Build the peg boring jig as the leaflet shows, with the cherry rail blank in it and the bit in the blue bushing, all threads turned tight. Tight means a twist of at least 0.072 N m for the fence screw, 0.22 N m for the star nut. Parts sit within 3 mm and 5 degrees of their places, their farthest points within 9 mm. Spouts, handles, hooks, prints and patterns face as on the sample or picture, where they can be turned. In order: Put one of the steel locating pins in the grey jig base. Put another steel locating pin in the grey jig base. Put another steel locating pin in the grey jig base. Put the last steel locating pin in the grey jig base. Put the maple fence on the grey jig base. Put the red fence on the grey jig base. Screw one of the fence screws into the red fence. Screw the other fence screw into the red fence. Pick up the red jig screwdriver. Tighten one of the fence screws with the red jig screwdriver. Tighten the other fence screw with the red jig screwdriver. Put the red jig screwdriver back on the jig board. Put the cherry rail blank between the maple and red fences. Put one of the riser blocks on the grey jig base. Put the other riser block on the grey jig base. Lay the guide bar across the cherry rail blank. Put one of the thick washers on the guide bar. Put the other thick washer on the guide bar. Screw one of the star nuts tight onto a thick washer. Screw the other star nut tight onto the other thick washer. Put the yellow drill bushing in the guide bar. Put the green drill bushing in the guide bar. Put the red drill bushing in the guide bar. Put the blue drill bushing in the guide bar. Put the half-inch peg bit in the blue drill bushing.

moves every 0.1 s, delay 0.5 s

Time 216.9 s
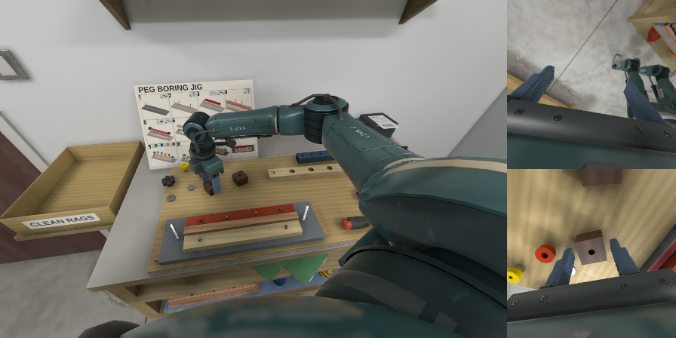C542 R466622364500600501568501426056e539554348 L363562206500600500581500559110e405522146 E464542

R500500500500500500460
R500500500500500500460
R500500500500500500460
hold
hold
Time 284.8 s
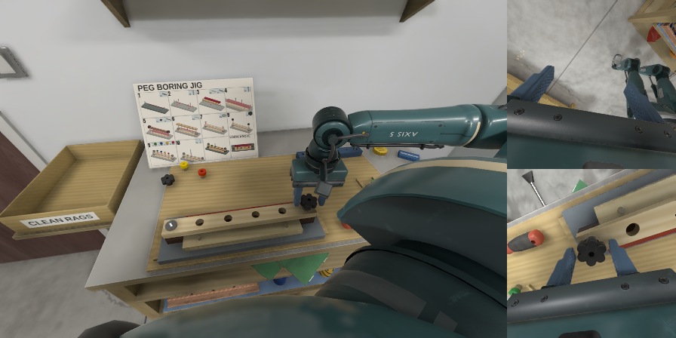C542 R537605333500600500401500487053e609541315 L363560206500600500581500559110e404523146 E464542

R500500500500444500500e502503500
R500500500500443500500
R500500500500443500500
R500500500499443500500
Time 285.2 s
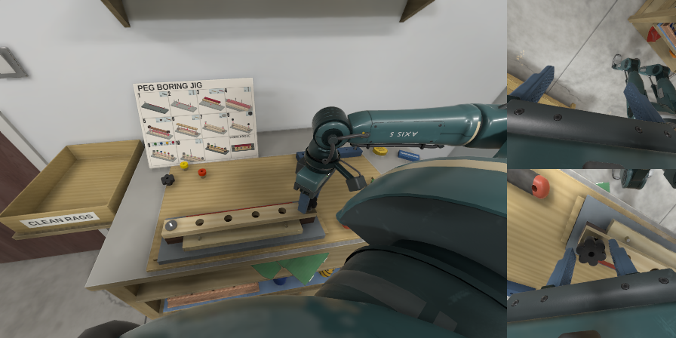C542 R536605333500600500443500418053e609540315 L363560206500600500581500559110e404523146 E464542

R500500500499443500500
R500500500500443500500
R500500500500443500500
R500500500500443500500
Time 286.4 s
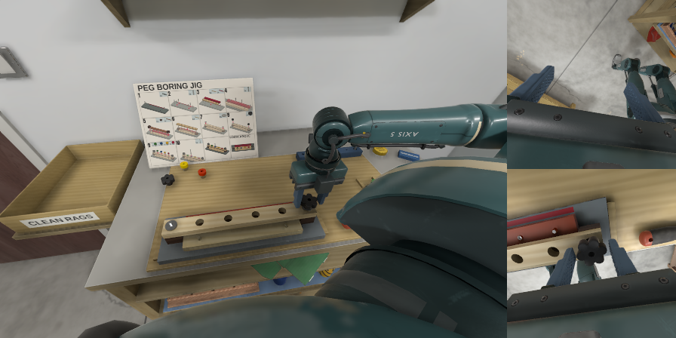C542 R536605333499600500596501529053e609540315 L363560206500600500581500559110e404523146 E464542

R500500500500500500460
R500500500500500500460
R500500500500500500460
R500500500500500500490
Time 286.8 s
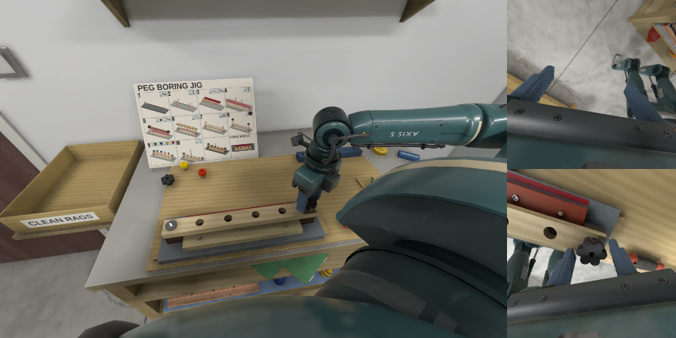C542 R536605333499600500576500565053e609540314 L363560206500600500581500559110e404523146 E464542

R500500500500500500490
R500500500500500500490
hold
hold
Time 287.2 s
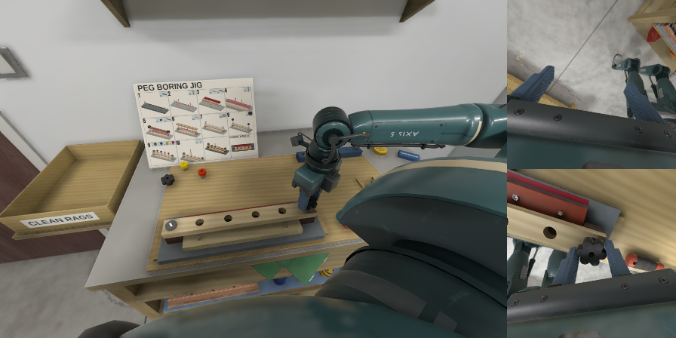C542 R536605333499600500576500565041e609540314 L363560206500600500581500559110e404523146 E464542

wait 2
R500500500500521500500
R500500500500542500500
R500500500500551500500
R500500500500551500500
R500500500500552500500e501504501
R500500500500552500500
R500500500500552500500
R500500500500552500500
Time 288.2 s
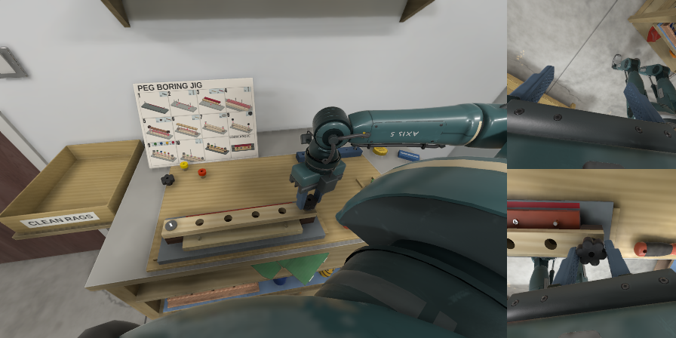C542 R536605333499600500595501532041e609540314 L363560206500600500581500559110e404523146 E464542

R500500500500552500500
R500500500500551500500
R500500500500551500500
R500500500500552500500
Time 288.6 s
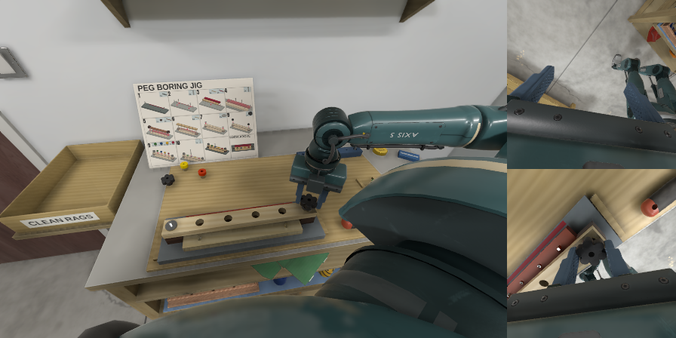C542 R536605333499600500591501458041e609541314 L363560206500600500581500559110e404523146 E464542

R500500500500552500500
R500500500500552500500
R500500500500552500500
R500500500500551500500
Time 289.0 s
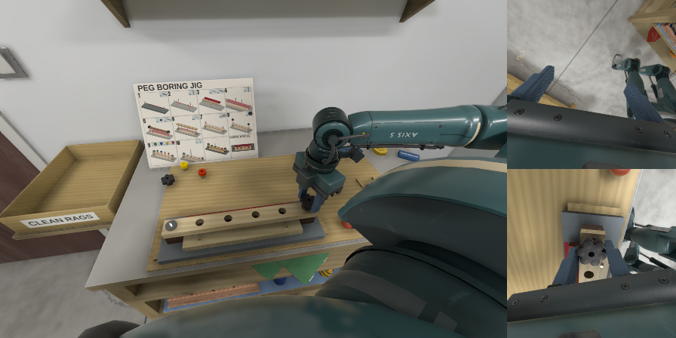C542 R537605333499600500538501408041e609541315 L363560206500600500581500559110e404523146 E464542

R500500500500551500500
R500500500500552500500
R500500500500552500500
R500500500500550500500
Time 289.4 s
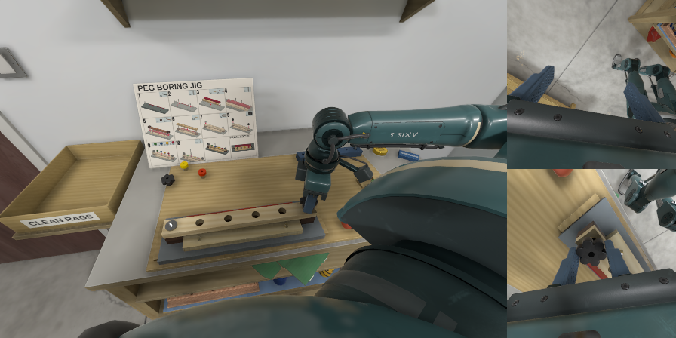C542 R537605333499600500464500407041e609541315 L363560206500600500581500559110e404523146 E464542

R500500500500542500500
R500500500500533500500
R500500500500529500500
R500500500500528500500
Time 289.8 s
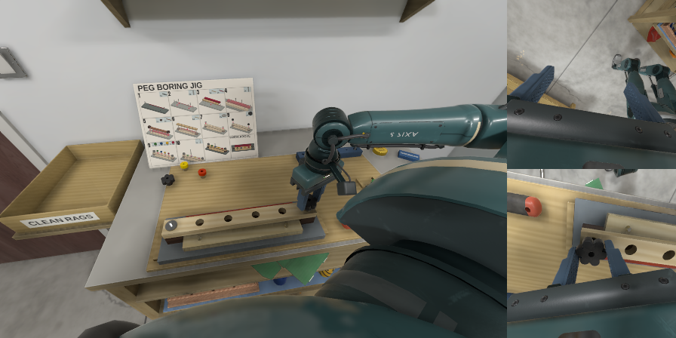C542 R537605333499600500410500456041e609541315 L363560206500600500581500559110e404523146 E464542

R500500500500528500500e500503501
R500500500500528500500
R500500500500528500500
R500500500500527500500
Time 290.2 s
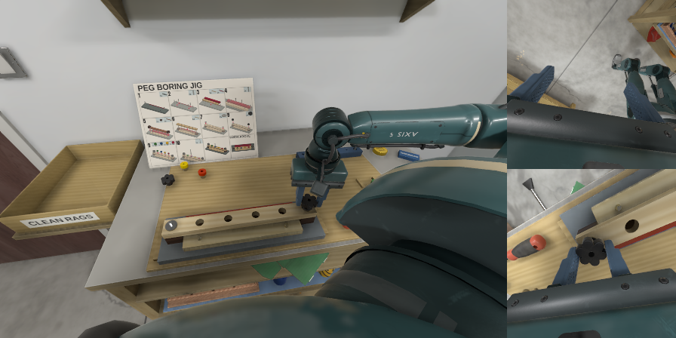C542 R536605333499600500401499511041e609540315 L363560206500600500581500559110e404523146 E464542

R500500500500527500500
R500500500500528500500
R500500500500528500500
R500500500500527500500
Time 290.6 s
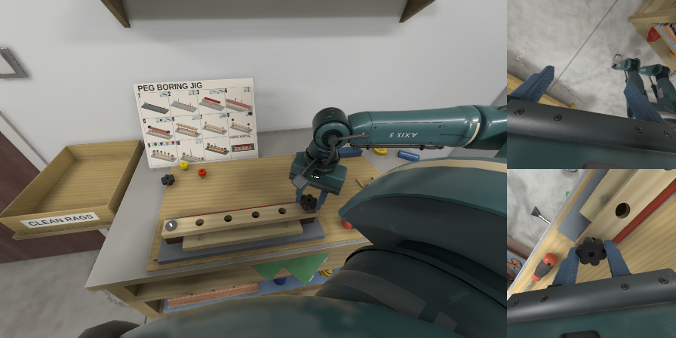C542 R536605333499600500414499550041e609541315 L363560206500600500581500559110e404523146 E464542

R500500500500521500500
R500500500500494500500
hold
hold
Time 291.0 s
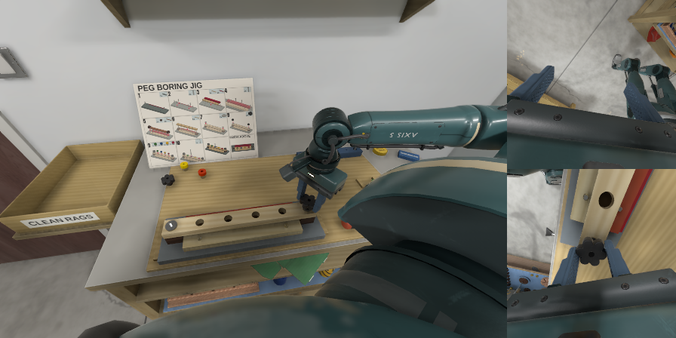C542 R536605333499600500440499580041e609541315 L363560206500600500581500559110e404523146 E464542

hold
hold
R500500500500503500500
R500500500500507500500
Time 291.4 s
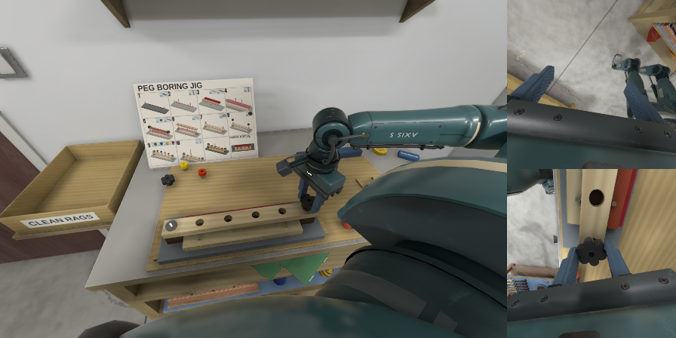C542 R536605333499600500448499585040e609541315 L363560206500600500581500559110e404523146 E464542

R500500500500508500500
hold
hold
R500500500500503500513
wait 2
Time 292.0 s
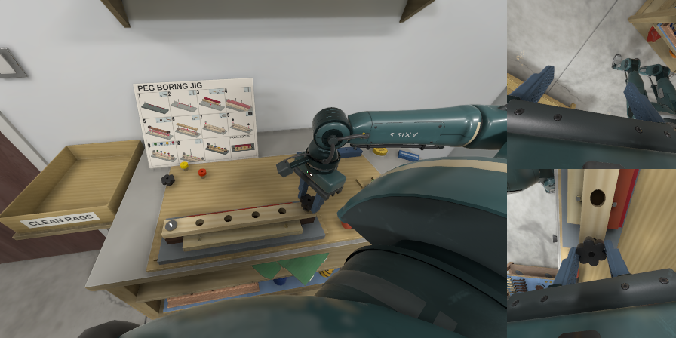C542 R536605333499600500451500587040e609541315 L363560206500600500581500559110e404523146 E464542

hold
R500498500500499500500
R499488501500494500500
R495478502501488499500
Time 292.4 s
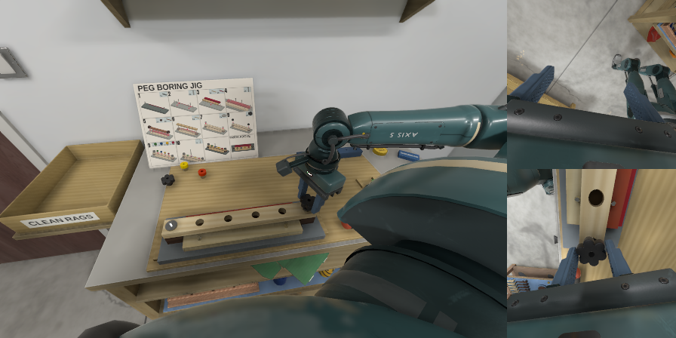C542 R536605333499600500453500588048e609541315 L363560206500600500581500559110e404523146 E464542

R482478506501480499500
R468486511501472498504
R457495515501468498500
R453501516502467499500
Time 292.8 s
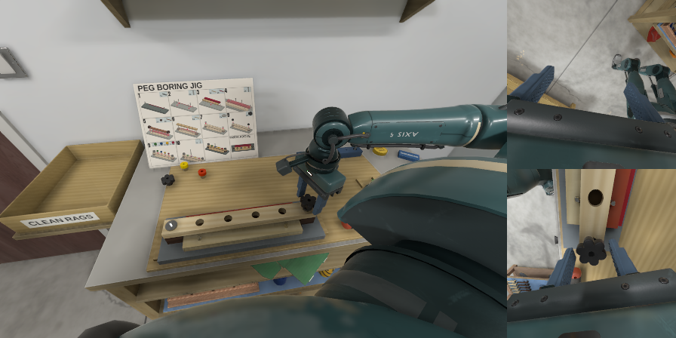C542 R536604333499600500452500588053e609541315 L363560206500600500581500559110e404523146 E464542

R451505517502467499500e453524535
R452508517502468499500e451518529
R451509517502468500500
R451509517503467500500
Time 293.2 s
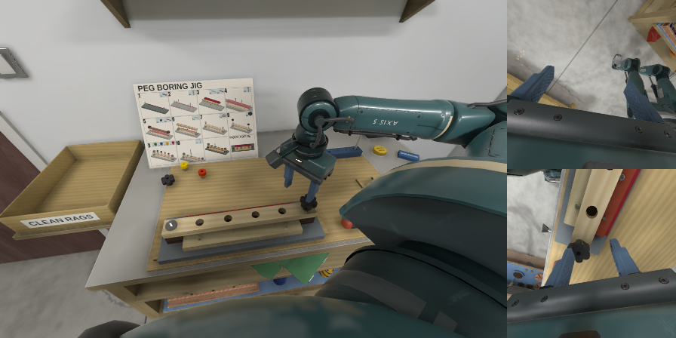C542 R527596336501600502427500568057e603546322 L363560206500600500581500559110e404523146 E464542

R451509516503467500500
R451509516503468501500
R451510517502468501500
R451510517502467501500
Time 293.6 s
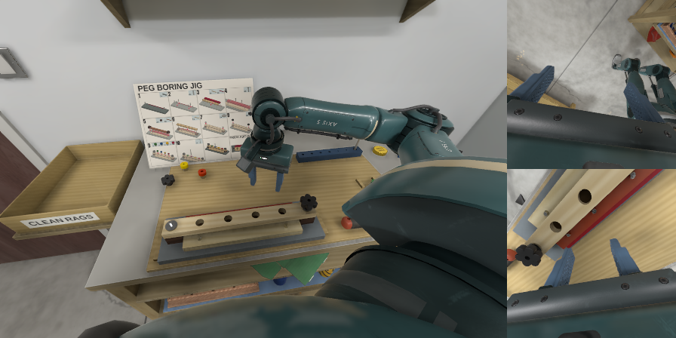C542 R507599343501600505404500526057e583556338 L363561206500600500581500559110e404523146 E464542

R451510517503467502500
R451509516503468503500
R451509516502468502500
R451509517502467502500
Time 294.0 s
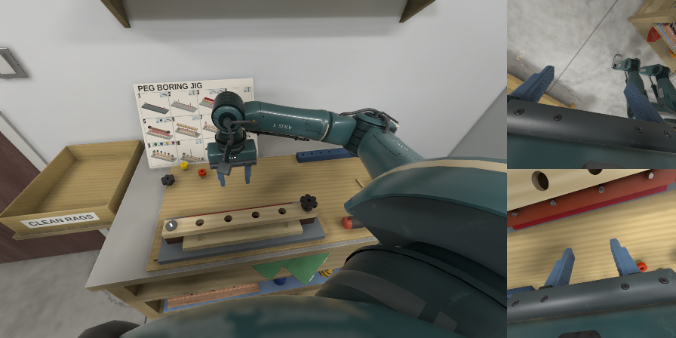C542 R486602350498600508402500479057e563562344 L363561206500600500581500559110e405523146 E464542

R451510517501467503500
R451509516501467503500
R451509516501468503500
R452509516501469503500
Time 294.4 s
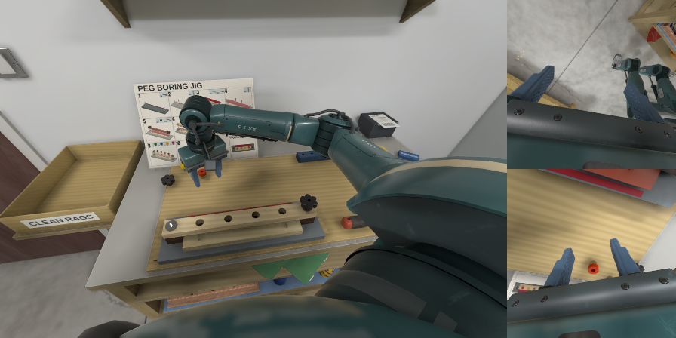C542 R465606357492599509423500436057e546563346 L363561206500600500581500559110e404523146 E464542

R459508514501473503500
R469506511501479503500
R483503507501489502500
hold
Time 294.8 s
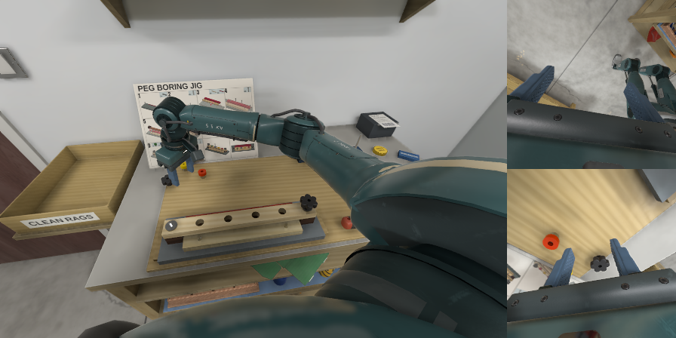C542 R444610363487599505462500408057e527562344 L363561206500600500581500559110e404523146 E464542

hold
hold
hold
R502509504
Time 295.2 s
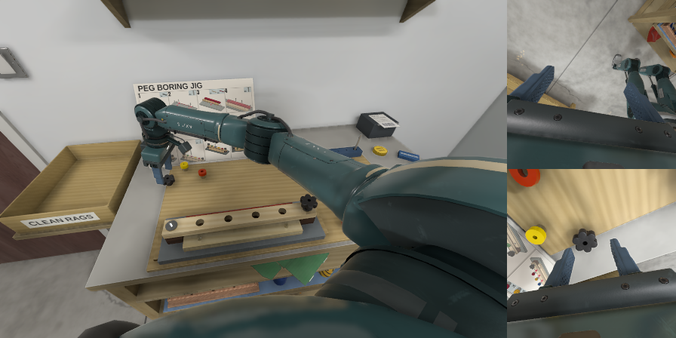C542 R428612368482598500497500400057e508560337 L363561206500600500581500559110e405523146 E464542

R503517507
R502522505
R501519502500499500500
R501512500
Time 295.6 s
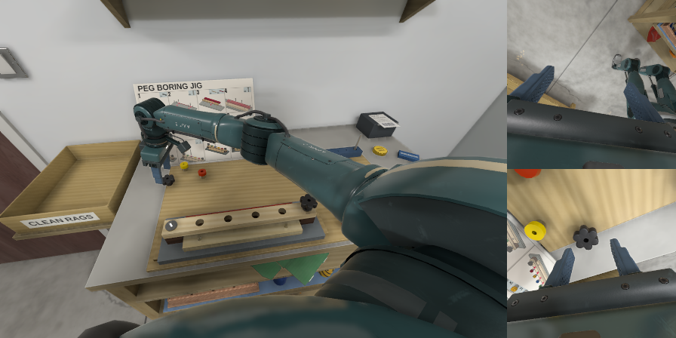C542 R428612368482598501497501400057e506559336 L363561206500600500581500559110e404523146 E464542

R500504500
hold
R500499501500500500460
R500500500500500500460
